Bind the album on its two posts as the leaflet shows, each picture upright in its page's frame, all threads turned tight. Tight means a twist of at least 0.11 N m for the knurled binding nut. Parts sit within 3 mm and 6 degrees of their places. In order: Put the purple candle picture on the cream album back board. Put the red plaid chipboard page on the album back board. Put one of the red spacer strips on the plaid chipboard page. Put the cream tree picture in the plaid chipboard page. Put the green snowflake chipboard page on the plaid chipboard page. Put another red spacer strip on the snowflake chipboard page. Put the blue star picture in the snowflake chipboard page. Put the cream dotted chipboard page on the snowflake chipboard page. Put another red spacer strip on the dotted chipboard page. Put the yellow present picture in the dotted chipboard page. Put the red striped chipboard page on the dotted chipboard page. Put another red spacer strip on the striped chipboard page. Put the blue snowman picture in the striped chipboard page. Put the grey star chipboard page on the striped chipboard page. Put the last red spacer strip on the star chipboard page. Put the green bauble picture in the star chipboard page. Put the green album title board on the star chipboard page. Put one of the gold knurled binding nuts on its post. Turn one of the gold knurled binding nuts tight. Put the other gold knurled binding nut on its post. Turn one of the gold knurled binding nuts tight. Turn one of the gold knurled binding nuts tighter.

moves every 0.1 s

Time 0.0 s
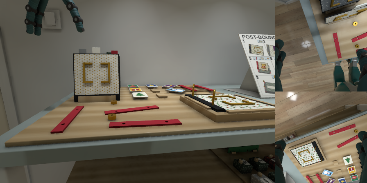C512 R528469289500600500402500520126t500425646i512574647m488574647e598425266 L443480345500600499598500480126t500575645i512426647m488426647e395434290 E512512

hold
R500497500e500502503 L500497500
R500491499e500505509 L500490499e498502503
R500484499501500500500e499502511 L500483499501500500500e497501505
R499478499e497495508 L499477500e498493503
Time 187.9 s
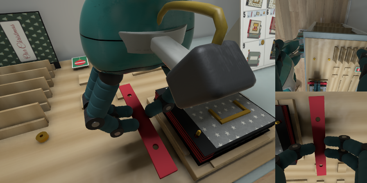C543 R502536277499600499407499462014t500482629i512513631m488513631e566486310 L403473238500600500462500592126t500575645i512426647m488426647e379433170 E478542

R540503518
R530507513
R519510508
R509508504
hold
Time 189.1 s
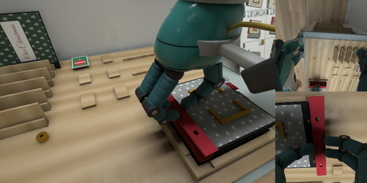C542 R514540283500600500407500462014t500482629i512513631m488513631e585484307 L403473238500600500462500592126t500575645i512426647m488426647e379433170 E478542

R504500504
R504501504
R505501503
R505501503
R503502503
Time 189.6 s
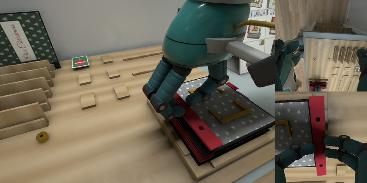C542 R517540285500600500407500462014t500482629i512513631m488513631e589483306 L403473238500600500462500592126t500575645i512426647m488426647e379433170 E478542

R501504502
R500506500
R500506500
R500506500
R500506500
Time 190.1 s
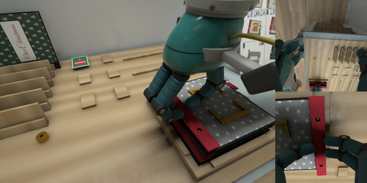C542 R517543285500600500407500462014t500482629i512513631m488513631e589484306 L403473238500600500462500592126t500575645i512426647m488426647e379433170 E478542

R500506499
R500506499
R500505500
R500503501
R500502500
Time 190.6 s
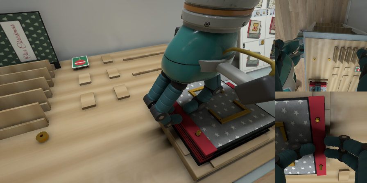C542 R517545285500600500407500462014t500482629i512513631m488513631e589486305 L403473238500600500462500592126t500575645i512426647m488426647e379433170 E478542

hold
Rt500504499i500496498m500496498
R500500500
hold
hold
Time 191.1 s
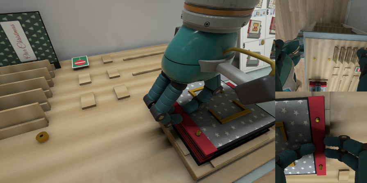C542 R517545285500600500407500462014t500482630i512513631m488512631e589486306 L403473238500600500462500592126t500575645i512426647m488426647e379433170 E478542

hold
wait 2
Rt500503499i500498499m500498499
Rt500501500i500499500m500499500
R500500501t500499500i500501500m500501500
Rt500497500i500503500m500503500
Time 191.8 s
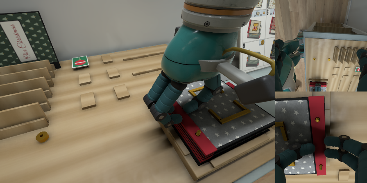C542 R517545285500600500407500462015t500481630i512513631m488513631e589486306 L403473238500600500462500592126t500575645i512426647m488426647e379433170 E478542

Rt500495500i500504500m500504500
R500500500t500492500i500510500m500510500
Rt500486501i500517500m500517500
Rt500485507i500519506m500519506
Rt500490505
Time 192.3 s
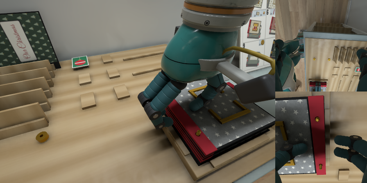C542 R517545285500600500407500462047t500468632i512532634m488532634e589486306 L403473238500600500462500592126t500575645i512426647m488426647e379433170 E478542

Rt500493504
Rt500494503
Rt500494503m500501500
hold
Rt500494502
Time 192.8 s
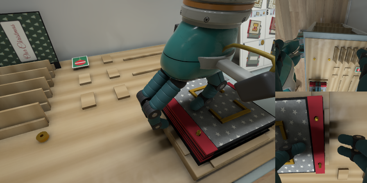C542 R517545285500600500407500462054t500465634i512536637m488536637e589485306 L403473238500600500462500592126t500575645i512426647m488426647e379433170 E478542

R502500501500501501500
R502491502500502501500
R503482507500503501500t500495501
R504479519500504500500t500501500
R506484533500506500500
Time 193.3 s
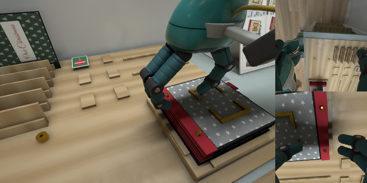C542 R518537291499600500406499467059t500460635i512536637m488536637e591481306 L403473238500600500462500592126t500575645i512426647m488426647e379433170 E478542

R509493544500507500500
R511501551500508500500
R511504553500508500500t500501500
R511504553500508499500
R510503552500507499500
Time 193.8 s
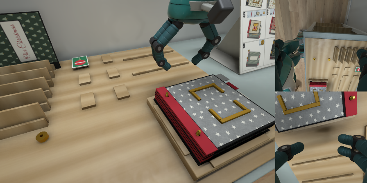C542 R524538319500600499402500482057t500462635i512536637m488536637e597476304 L403473238500600500462500592126t500575645i512426647m488426647e379433170 E478542

R510503553501507500500
R510503553501508500500
R511504552501508500500
R510504552501507500500
R510505552501508500500
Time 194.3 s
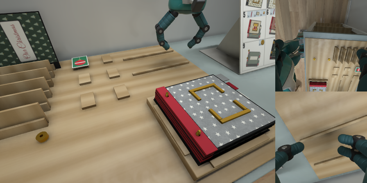C542 R529540348499600499400499496057t500462635i512536637m488536637e593477306 L403473238500600500462500592126t500575645i512426647m488426647e379433170 E478542

R510507552501508499500
R510510550501507499500
R508514544501507500500
R506516534501506500500
R504517520501504499500
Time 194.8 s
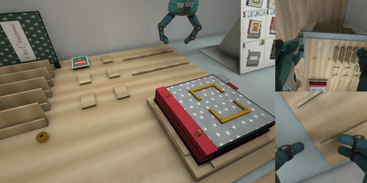C543 R533546370500600499400500509057t500462635i512536637m488536637e578480310 L403473238500600500462500592126t500575645i512426647m488426647e379433170 E478542

R502514510
R500508503
hold
R500500500
hold
B500500503
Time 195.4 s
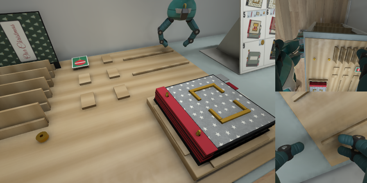C542 R534549372500600500400500509057t500462635i512536637m488536637e575481310 L403473238500600500462500592126t500575645i512426647m488426647e379433170 E478542

B498502516
B496505533
B495506545
B494506547
B495505537
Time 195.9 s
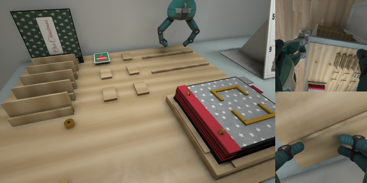C543 R532549371500600500400500508057t500462635i512536637m488536637e575481310 L403473235500600500460500592126t500575645i512426647m488426647e380433167 E478542

B498503519
hold
B500500501
B500500503
B499500505
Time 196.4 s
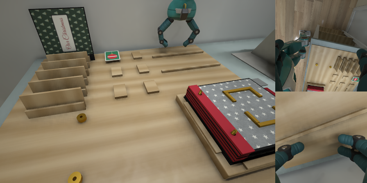C542 R533549373500600500400500510057t500462635i512536637m488536637e574481312 L402472240500600500462500593126t500575645i512426647m488426647e377433172 E478542

B499501507
B499501509
B499501510
B499502511
B499502513
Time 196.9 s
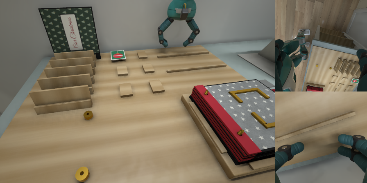C542 R532550372500600500400500509057t500462635i512536637m488536637e574482310 L402473237500600500461500592126t500575645i512426647m488426647e378434169 E478542

B498502514
B498502515
B498502516
B498502517
B498502517
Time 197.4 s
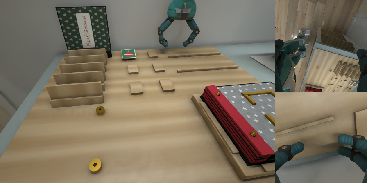C542 R536548375500600500400500510057t500462635i512536637m488536637e577480313 L405471241500600500462500593126t500575645i512426647m488426647e380432173 E478542

B498502517
B498502517
B498503517
B498503517
B498502517
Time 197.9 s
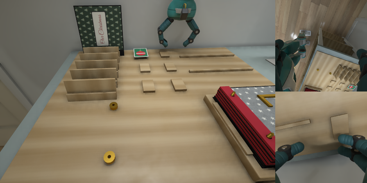C543 R535549372500600500400500509057t500462635i512536637m488536637e577481311 L405473238500600500462500592126t500575645i512426647m488426647e381433170 E478542

B498502517
B498502516
B499502515
B499502514
B498502513
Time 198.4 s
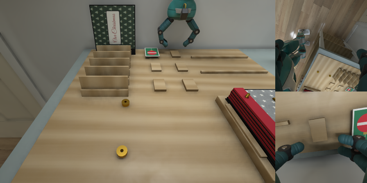C543 R537551371500600500400500510057t500462635i512536637m488536637e578483309 L406475237500600500462500592126t500575645i512426647m488426647e381435169 E478542

B498502512
B499501511
B499501509
B499501508
B499501506
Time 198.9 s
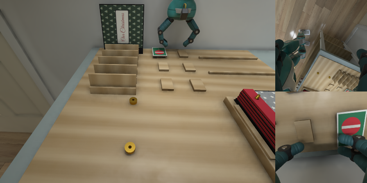C542 R535547372500600500400500510057t500462635i512536637m488536637e577479310 L404470239500600500462500593126t500575645i512426647m488426647e379431171 E478542

B500501505
hold
hold
B500500501
B499500502
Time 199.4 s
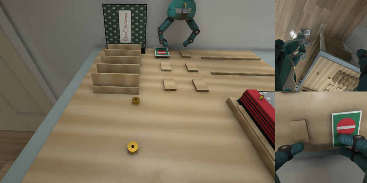C542 R536547372500600500401500510057t500462635i512536637m488536637e577479310 L404470239500600500462500593126t500575645i512426647m488426647e379431171 E478542

B499500504
B499500505
B500501506
B500501507
B499501508
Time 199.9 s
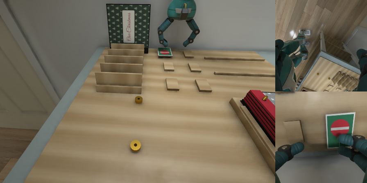C542 R535547372500600500400500510057t500462635i512536637m488536637e576479311 L404470239500600500462500593126t500575645i512426647m488426647e379431171 E478542

B499501508
B499501508
B499501508
B499501507
B499501506
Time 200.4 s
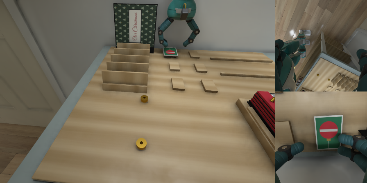C542 R534551370500600500400500510057t500462635i512536637m488536637e575483309 L403474237500600500462500593126t500575645i512426647m488426647e378435169 E478542

B499501505
B500501504
hold
hold
hold
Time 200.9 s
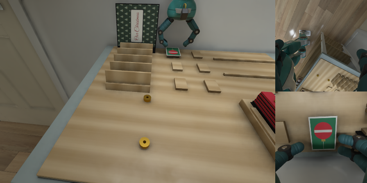C542 R534551371500600500400500510057t500462635i512536637m488536637e576483309 L403474237500600500462500593126t500575645i512426647m488426647e378435169 E478542

hold
hold
hold
R499505500
R497511499500501501500
R497513499
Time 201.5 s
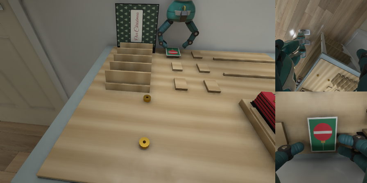C542 R534553370500600500401500511057t500462635i512536637m488536637e575484309 L403474237500600500462500593126t500575645i512426647m488426647e378435169 E478542

R498511500
R499509500
R500507500
R500504500
hold
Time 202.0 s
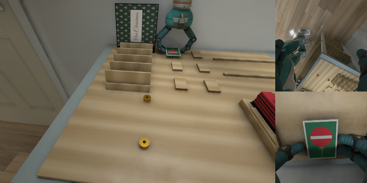C542 R533557370499600500401499511057t500462635i512536637m488536637e574486308 L403474237500600500462500593126t500575645i512426647m488426647e378435169 E478542

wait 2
Rt500505495i500496494m500495494
Rt500505494
Ri500496495m500496495
Ri500496498m500496498
Rt500501499i500496499m500495499
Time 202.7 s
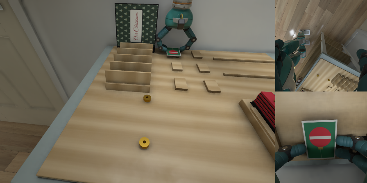C542 R533557370499600500401499511046t500467629i512530631m488530630e574486308 L403474237500600500462500593126t500575645i512426647m488426647e378435169 E478542

Rt500502500i500495500m500495500
Rt500499502i500495500m500500501
Rt500500502i500499500m500499500
Rt500503500i500499499m500498499
Rt500504499i500499499
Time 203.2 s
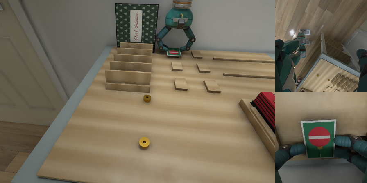C542 R533557370499600500401499511045t500467631i512528631m488528631e574486308 L403474237500600500462500593126t500575645i512426647m488426647e378435169 E478542

R502497500t500504498i500498499m500497499
R505490499499499500500i500497499
R508482497t500504498m500496499
R509477493500498500500t500505498
R509477485500496500500
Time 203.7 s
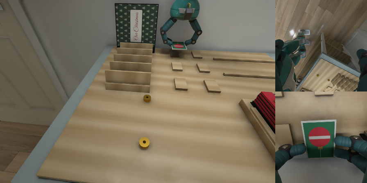C542 R537549368500600500400500508045t500467630i512528631m488528631e579483308 L403474237500600500462500593126t500575645i512426647m488426647e378435169 E478542

R507478476500494500500
R505482466500493501500
R501487456500492500500
R499491451499492500500e531491488
R498493450499491500500e527490489
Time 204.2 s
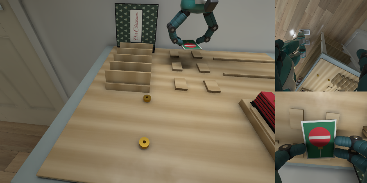C542 R538541346500600501400500494045t500467630i512528631m488528631e597478303 L403474237500600500462500593126t500575645i512426647m488426647e378435169 E478542

R498494449499491500500
R497494448499491500500
R497493449499491500500
R497494449499491500500
R497495449499491500500
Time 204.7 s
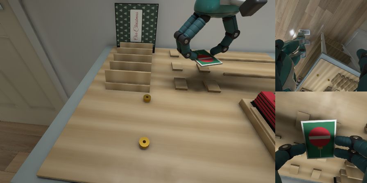C542 R537538318500600501403500477045t500467630i512528631m488528631e608474297 L403474237500600500462500593126t500575645i512426647m488426647e378435169 E478542

R497496450499491500500
R498499452499492500500
R498502457499493500500
R498506467499494500500
R499509480499495500500
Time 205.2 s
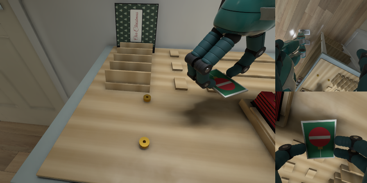C542 R536539296500600500407500464045t500467630i512528631m488528631e611475295 L403474237500600500462500593126t500575645i512426647m488426647e378435169 E478542

R500508490
R500504496500499500500
hold
hold
hold
B500499496
